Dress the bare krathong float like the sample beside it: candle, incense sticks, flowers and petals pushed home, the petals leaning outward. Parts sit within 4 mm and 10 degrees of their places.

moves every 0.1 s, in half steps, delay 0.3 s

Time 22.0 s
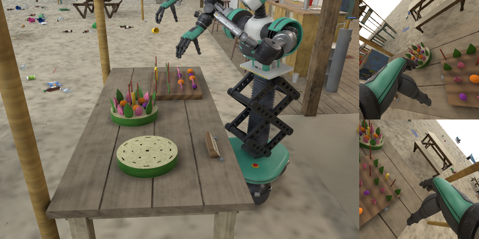C527 R479576730500600499410499457096t515488623i521606624m504606625r487607622l472604602e554554803 L509597617500600500590500543096t515512623i521394624m504394625r487393622l472396602e595587584

hold
R500502500 L500502500
Re502492502 Le504494500
Re502484504 L500502500e510488502
Re504476506 Le514480503
Re504472506 Le516478503
Re506470506 Le516476503
Re506468506 L500502500e516474505
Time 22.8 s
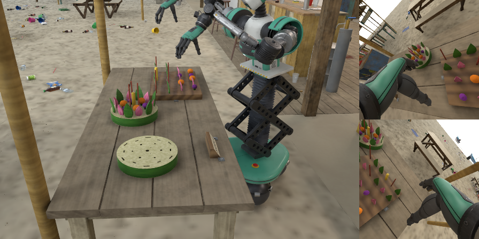C527 R479576730500600499410500457096t515488623i521606624m504606625r487607622l472604602e554553803 L509597617500600500590500543096t515512623i521394624m504394625r487393622l472396602e596585585

Re504470506 Le516476505
R500498500e504474504 L500498500e514478505
Re504480504 L502500500e510484502
R502500500 L502500500e506490502
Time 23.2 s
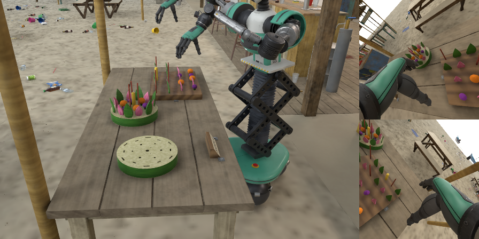C527 R479576730500600499410500457096t515488623i521606624m504606625r487607622l472604602e556546804 L509597617500600500590500543096t515512623i521394624m504394625r487393622l472396602e599580585

hold
hold
hold
hold
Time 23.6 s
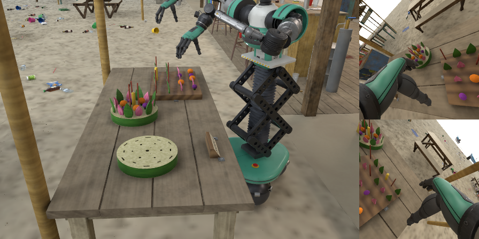C527 R479576731500600499410500457096t515488623i521606624m504606625r487607622l472604602e556542805 L509597617500600500590500543096t515512623i521394624m504394625r487393622l472396602e601576586

hold
hold
B503505496
B509515488
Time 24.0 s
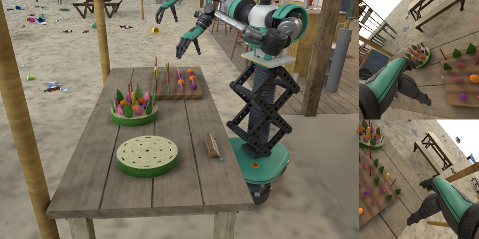C527 R479576730500600499410500457096t515488623i521606624m504606625r487607622l472604602e556542805 L509597617500600500590500543096t515512623i521394624m504394625r487393622l472396602e601576586

B516526479
B522536471
B527544464
B531550459
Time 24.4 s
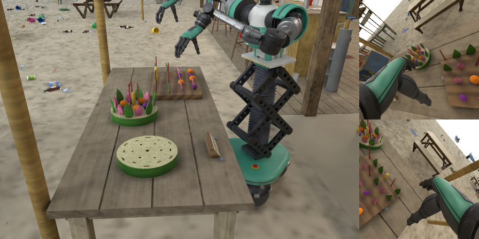C527 R480576731500600499409499459096t515488623i521606624m504606625r487607622l472604602e557541803 L507596617500600500591500541096t515512623i521394624m504394625r487393622l472396602e599576584

B534554456
B535555455
B534553456
B531549459
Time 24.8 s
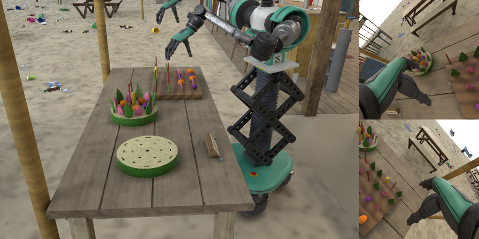C527 R481576723500600499405499469096t515488623i521606624m504606625r487607622l472604602e565542789 L495597606500600500595500531096t515512623i521394624m504394625r487393622l472396602e585576566

B527543464
B521535471
B515525479
B509514488
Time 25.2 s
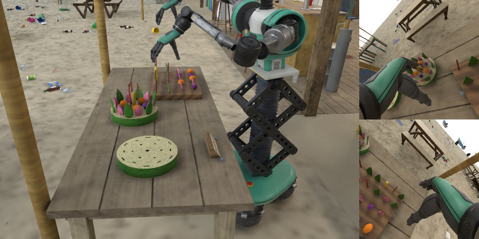C527 R480576714500600500402500481096t515488623i521606624m504606625r487607622l472604602e573542770 L480597597500600501598500518096t515512623i521394624m504394625r487393622l472396602e564576546

B504507495
B502511493
B504522484
B508536474
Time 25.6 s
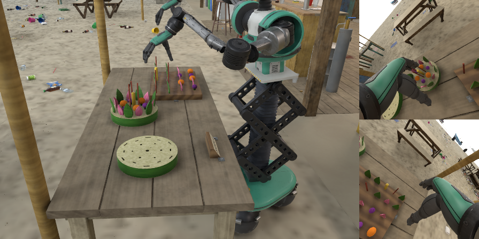C527 R480576711500600500401500487096t515488623i521606624m504606625r487607622l472604602e577541760 L473597594500600501599500513096t515512623i521394624m504394625r487393622l472396602e552576537

B512547467
B515555461
B516560457
B516562455
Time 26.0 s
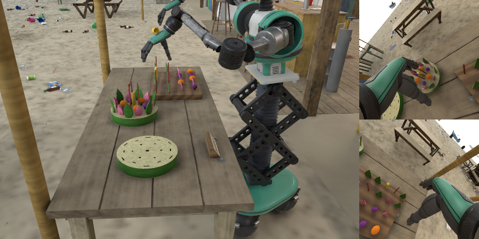C527 R484576709499600499400499492096t515488623i521606624m504606625r487607622l472604602e581542752 L471597593500600500600500507096t515512623i521394624m504394625r487393622l472396602e547576531

B516561455
B516558456
B514553461
B511546467
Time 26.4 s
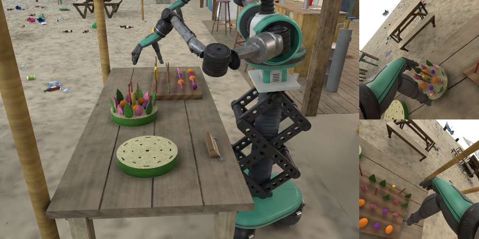C527 R489576697499600500400500505096t515488623i521606624m504606625r487607622l472604602e592542730 L462597584500600500600500495096t515512623i521394624m504394625r487393622l472396602e531576514

B509535475
B506523483
B502510492
hold
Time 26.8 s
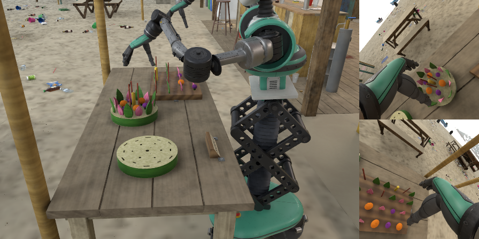C527 R493576688500600500401500516096t515488623i521606624m504606625r487607622l472604602e599542708 L453597578500600501599500484096t515512623i521394624m504394625r487393622l472396602e513576501

hold
hold
hold
hold
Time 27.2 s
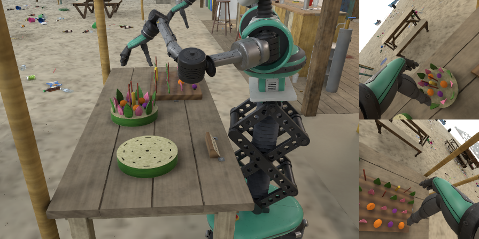C527 R494576687499600500402500518096t515488623i521606624m504606625r487607622l472604602e601541702 L452597578500600501598500482096t515512623i521394624m504394625r487393622l472396602e508576498

hold
Ri501500500r500494501l500499500
Ri502500500m501500500r500467498l502482507
Rm502500500r502438474l505451500
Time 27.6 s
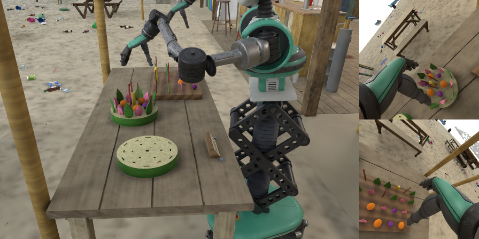C527 R494576687500600500402500518096t515488623i521606624m504606625r487607622l472604602e601542702 L452597578500600501598500482096t515512623i521394624m504394625r487393622l472396602e508576498

Ri502500500m502500500r502445453l507438474
Rr503470452l505457455
Rl503485459
Rl500499480
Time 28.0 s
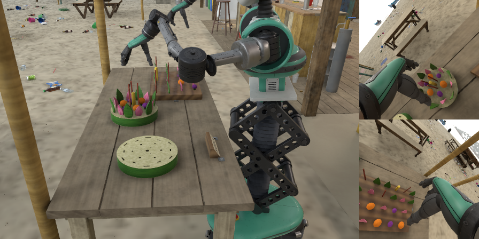C527 R494576687499600500402500518096t515488623i523605624m505606625r487555608l474568608e601541702 L452597578500600500598500482096t515512623i521394624m504394625r487393622l472396602e508576498

Rl500500494
R502490502t500505501i500492501m500495500r500501496l500500498 L502498496
R506470504502498500500t500510501i500486501m500489500 L507498486500498500500
R514480511506496498500t500512501i500486500m500488500 L517494469500496500500
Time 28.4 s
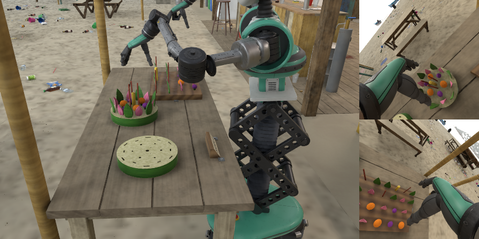C527 R494576687499600500402500518096t515488623i524605624m506606625r490539570l478539561e601541702 L452597578500600500598500482096t515512623i521394624m504394625r487393622l472396602e508576498

R525530521512492498500t500513500i500489500m500488500 L528490447500494500500
R529570525514490499500t500512500i500488500m500488500 L532488435500492500500
R523570519512492498500t500513500i500489500m500488500 L528490443500492500500
R516556513510494498500t500506500i500495500m500489500 L524490451500494500500
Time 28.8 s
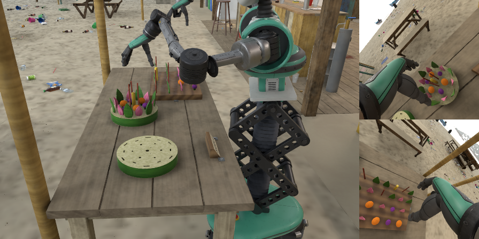C527 R496574689500600503401500516079t515499624i524590625m506595625r490540566l478539560e601541702 L454596573500600501599500484096t515512623i521394624m504394625r487393622l472396602e509576495

R512550510510494498500t500505500i500497500m500495500e474646505 L522494453498494498500
R514558512510494498500t500503500m500497500 L526492445498494498500
R525582521512492498500t499500500i500499500 L537486425500492498500
R533600527516490499500t500508499i499495499m500494499r500500499l501501499 L545482408500488500500
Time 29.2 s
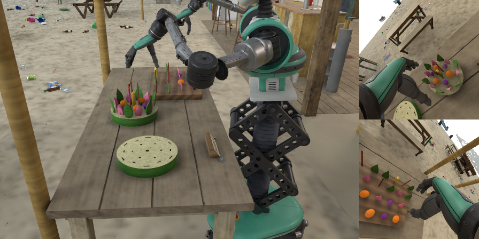C527 R501588693500599511401499510054t515511624i524580625m506580625r490540566l478539560e603564707 L460594561499600501599501489096t515512623i521394624m504394625r487393622l472396602e515576485

R535606527518490499500t500501500i500499500m500499500r501500500l501500500 L550482402500488500500
R535606527518490499500t500501500i500501500 L550482402500488498500
R533606527516490499500 L548484402500488498500
R529602525514490499500 L548484404498488500500
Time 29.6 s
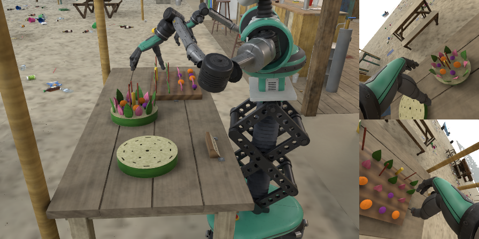C527 R506606698500598520400499503045t515516624i523576625m506577625r490540566l479539559e603594702 L468592545499600501600501496096t515512623i521394624m504394625r487393622l472396602e525575473

R523590521512492498500r499500500 L548484404498488498500
R517576515510496500500 L548482402500488498500
R510560508506498500500 L548482402500488498500e629456471
R504540502 L545484406500488500500e625468485
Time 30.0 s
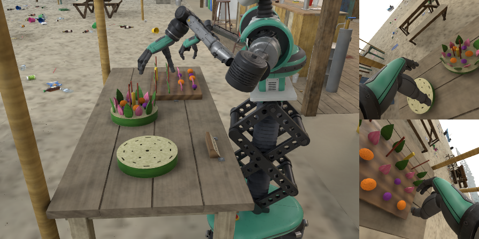C527 R512628704499595531400500496048t515515624i524578625m506578625r491540566l479539560e615608692 L478588524499600500600501505096t515512623i521394624m504394625r487393622l472396602e545569458

R500518500 L541486415500490500500
L535490431500492498500
L522492453498494498500
L511494472
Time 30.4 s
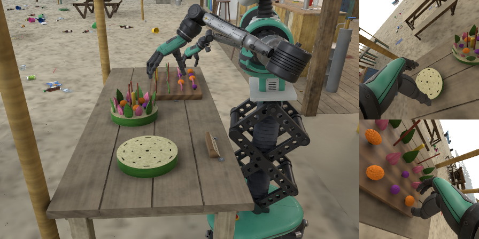C527 R514639705498594534400500494048t515515624i524578625m506578625r490540566l479539560e620612687 L488585504499600501599501513096t515512623i521394624m504394625r487393622l472396602e572560452

L504498488
hold
hold
hold
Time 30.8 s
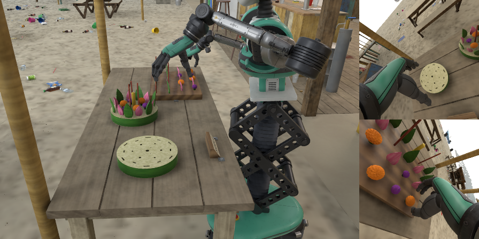C527 R514640705498594534400500495048t515515624i524578625m506578625r490540566l479539560e620612686 L492584495500600500599500517096t515512623i521394624m504394625r487393622l472396602e585558453

hold
hold
R500500502 L500498502
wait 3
R504502504
R508508508
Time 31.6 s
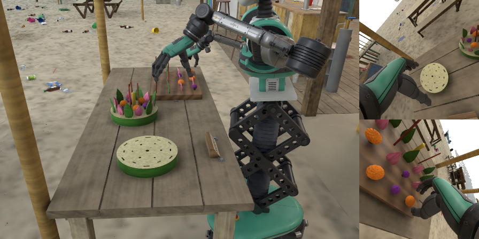C527 R514640705498594534400500495048t515515624i524578625m506578625r490540566l479539560e620612687 L492583495500600500599500517096t515512623i521394624m504394625r487393622l472396602e585558453

R506514506
R502516502
R500520500
R500524500t500503500i500497500m500497500
R500524500t500502500i500499500m500499500
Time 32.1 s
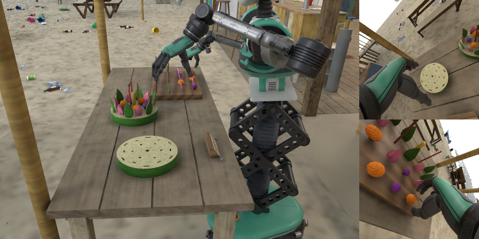C527 R515641707498594534400500495048t515515624i524578625m506578625r490540566l479539560e621613686 L492583495500600500599500517096t515512623i521394624m504394625r487393622l472396602e585558453

R500520500t500504500i500499500m500498500r500500498l500501498
R502512500i500497500m500497500r501500500l500501500
Rt500503500i500498500m500498500r500500499l500500499
R500500500t500501500m500498500r500500501l500500501
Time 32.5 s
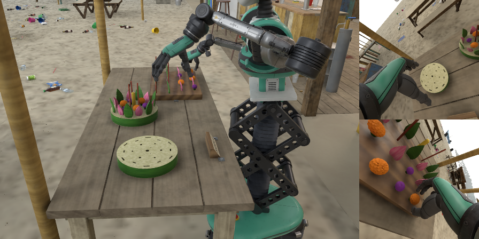C527 R515646707498594534400500495045t515517624i524577625m506576625r490540566l479539560e622614684 L492583495500600500599500517096t515512623i521394624m504394625r487393622l472396602e585558453

Rt500502500i500499500m500499500
Rt500503500m500498500r500500498l500500499
Rt500504500i500496500m500495500r500500501l501500500
Rt500504500i500495500r500500501
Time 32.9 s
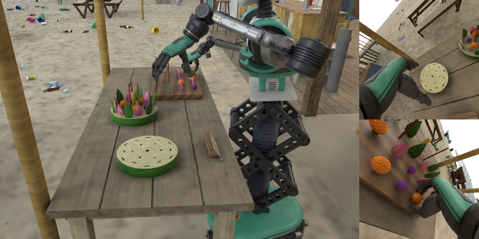C527 R515648707498594534400500495040t515520624i524575625m506574625r490540566l479539559e622614684 L492583495500600500599500517096t515512623i521394624m504394625r487393622l472396602e585558453

Rt500504500m500495500r500500501l500500501
Rt500504500i500495500m500495500
Rt500499500i500498500m501500500
Rt500503499m500499499r500500499l500500499
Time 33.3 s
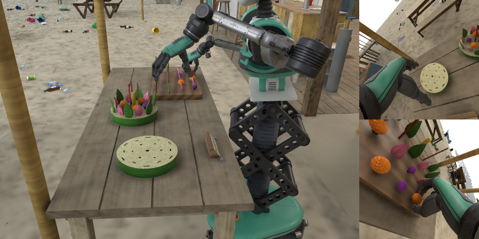C527 R515648707498594534400500495031t515524624i524571625m506570625r490540566l479539559e622614684 L492583495500600500599500517096t515512623i521394624m504394625r487393622l472396602e585558453

Rt500504499r500500498l501500498
Rt500505499m500497499r500500497l501500497
Ri500498500
Rr500501498
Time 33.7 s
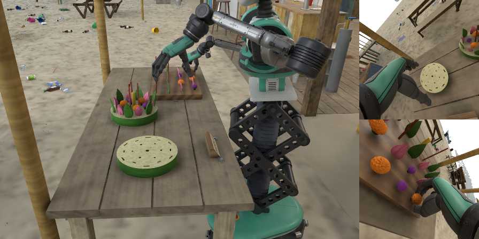C527 R515648707498594534400500495030t515524624i524569626m506569625r490540566l478539559e622614684 L492584495500600500599500517096t515512623i521394624m504394625r487393622l472396602e585558453

Rr500501498l500500499
R500498500
R500486500
R500472500
R500460500
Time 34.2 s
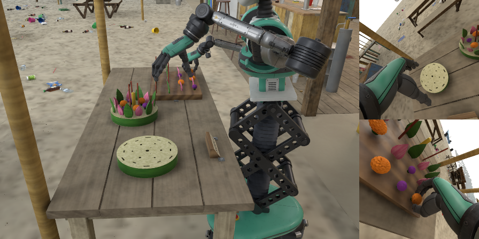C527 R515648707498594534400500495029t515524624i524569626m506568625r490541562l479539556e622614684 L492583495500600500599500517096t515512623i521394624m504394625r487393622l472396602e585558453

R500452498
R496434492
R491416486
R481406471500498498500e462462543
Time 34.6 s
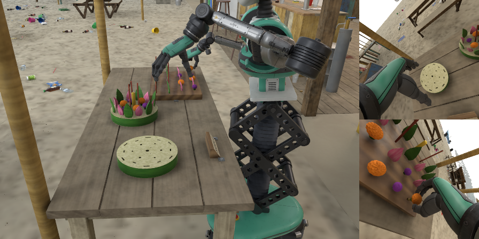C527 R515641707498594534400500495029t515524624i524569626m506568625r490541562l479539556e622613685 L492583495500600500599500517096t515512623i521394624m504394625r487393622l472396602e585558453

R472408457500496498500e452454548
R462416443500494500500e444442550
R456428434500494500500
R458444436500494500500
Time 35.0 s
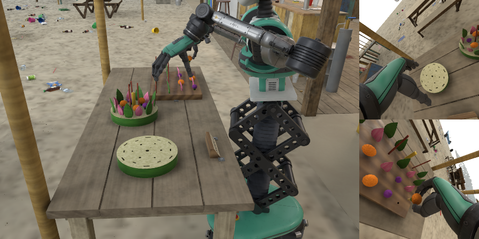C527 R512624702498594534400501493029t515524624i524569626m506568625r490541562l479539556e617608691 L492583495500600500599500517096t515512623i521394624m504394625r487393622l472396602e585558453

R464462443
R466470447498496502500
R466474451498496502500e446470510
R466478453498496502500e432528492
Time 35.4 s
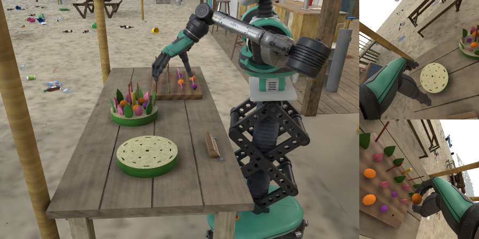C527 R503610689497594535401501490029t515524624i524569626m506568625r490541562l479539556e604594702 L492584495500600500599500517096t515512623i521394624m504394625r487393622l472396602e585557453

R464480449498494500500
R462480447500494500500t501504500i499498499m500498500e423534481
R462482445500496502500e425522479
R472486455500496502500
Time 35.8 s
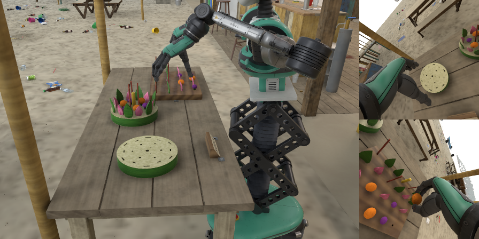C527 R496604678496594534401501487029t515524624i524569626m506568625r490541562l479539556e593588704 L493583495500600500599500517096t515512623i521394624m504394625r487393622l472396602e585558453

R487492476
hold
hold
hold
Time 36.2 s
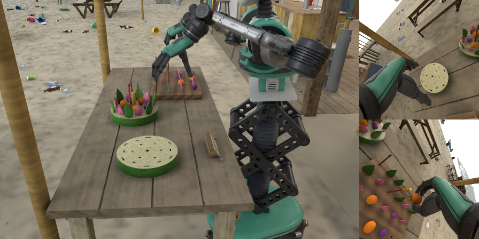C527 R489601668495594534401501484029t516524625i523569625m506568626r490541562l479539556e578593700 L492584495500600500599500517096t515512623i521394624m504394625r487393622l472396602e585558453

hold
hold
B500504505
B500512513
B500522524
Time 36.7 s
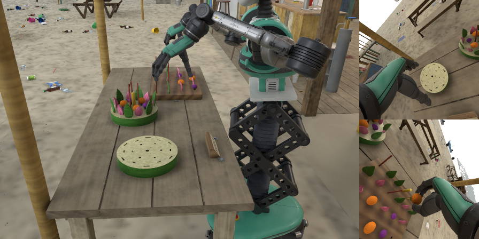C527 R489601668495594534401500484029t516524625i523569625m506568626r490541562l479539556e577594700 L492583495500600500599500517096t515512623i521394624m504394625r487393622l472396602e585558453

B500531533
B500539541
B499545548
R500498498 B498550555
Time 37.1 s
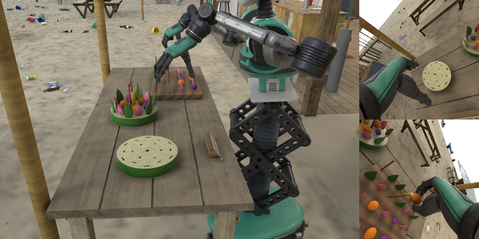C527 R486602661493594533402500480029t516524625i523569625m506568626r490541562l479539556e572594694 L495583488500600499598500520096t515512623i521394624m504394625r487393622l472396602e589558448

B498554559
B498557562
B498559563
B498559563
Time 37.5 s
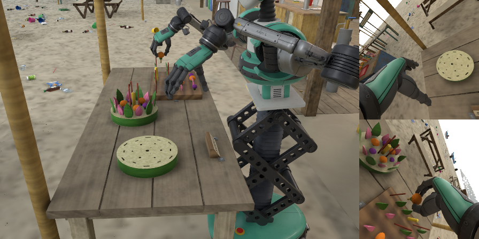C527 R472602625489594532406500467029t516524625i523569625m506568626r490541562l479539556e553594671 L505584455500600500594500534096t515512623i521394624m504394625r487393622l472396602e604558430

B498556561
B498552557
B499548552
B500542545
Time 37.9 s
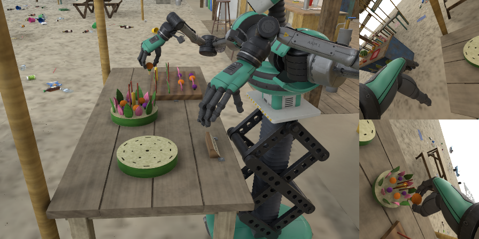C527 R463601576483594530413500450029t516524625i523569625m506568626r490541562l479539556e534594637 L527584415500600500586500550096t515512623i521394624m504394625r487393622l472396602e629558409

B500535538
Rt499504499i500498500 B500527529
B500518520
B500509510
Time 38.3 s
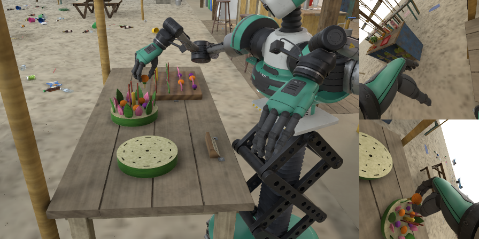C527 R462601535479594527422500437029t516524625i523569625m506568626r490541562l479539556e523594606 L551584386500600500577500563096t515512623i521394624m504394625r487393622l472396602e652558396

hold
hold
hold
hold
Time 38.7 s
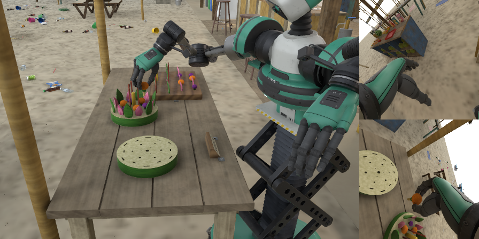C527 R464601518477594526426500432029t515524625i524569626m506568626r490541562l479539556e519594593 L562584375500600500573500568096t515512623i521394624m504394625r487393622l472396602e662558391

hold
R501494472500498500500
R500492446500496500500
R501492422500494500500
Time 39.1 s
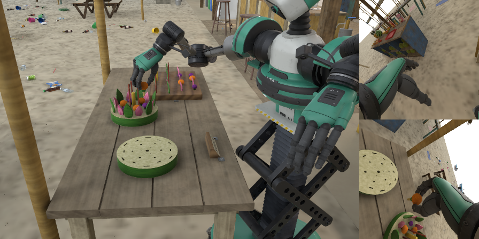C527 R463601519477594525426500432029t515524625i524569626m506568626r490541562l479539556e520594593 L561583376500600500573500568096t515512623i521394624m504394625r487393622l472396602e662558391

R501496408500494500500
R502502400500494502500
R502512398500494502500
R502526402498494500500
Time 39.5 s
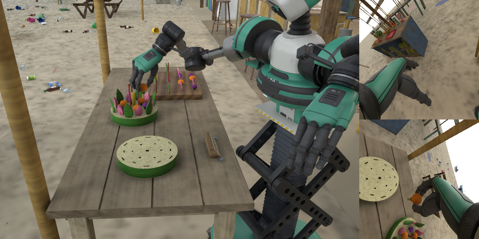C527 R464600509477594525428500430029t515524625i524569626m506568626r490541562l479539556e514596583 L562583376500600500573500568096t515512623i521394624m504394625r487393622l472396602e662558391

R501542408498494500500
R501560422500494502500
R500576436500494502500
R500586456498496500500
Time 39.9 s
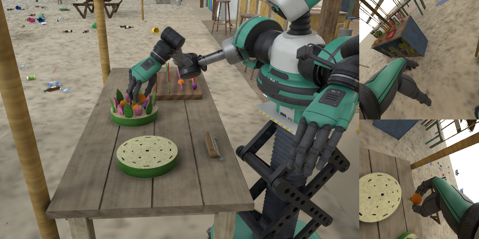C527 R464603487476594524431501427029t515524625i524569626m506568626r490541562l479539556e507599565 L562584375500600500573500568096t515512623i521394624m504394625r487393622l472396602e662558391

R501590472
R501584484
R500572492
R500554498t501504499
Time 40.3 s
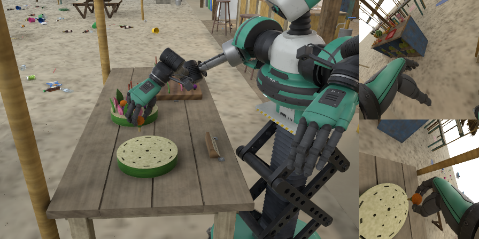C527 R464618473474594524434501425029t515524625i524569626m506568626r490541562l479539556e508604556 L562584375500600500573500568096t515512623i521394624m504394625r487393622l472396602e662558391

R500540500
R500522502
hold
hold
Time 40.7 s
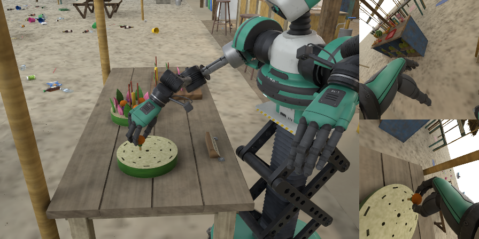C527 R464634470474594523434500425029t515524624i524569626m506568626r490541562l479539556e512610557 L562583375500600500573500568096t515512623i521394624m504394625r487393622l472396602e662558391

hold
hold
hold
hold
R502508502
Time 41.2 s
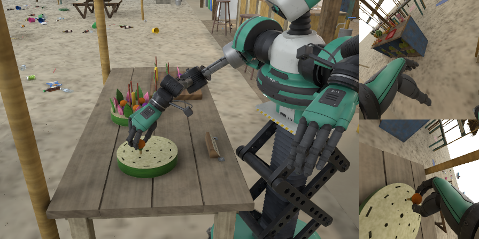C527 R464636471474594523434500425029t516524624i524569626m506568626r490541562l479539556e513611558 L562583375500600500573500568096t515512623i521394624m504394625r487393622l472396602e662558391

R502516504498500500500
R500516504
R496510504
R494508502
R494508502
R496506502
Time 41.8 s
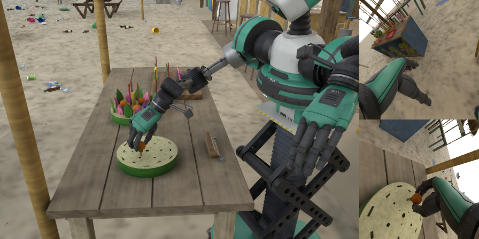C527 R464639471474594522434500425029t516524624i524569626m506568626r490541562l479539556e514612559 L562584375500600500573500568096t515512623i521394624m504394625r487393622l472396602e662558391

R496506502
R496508500
R500512500
R502514500
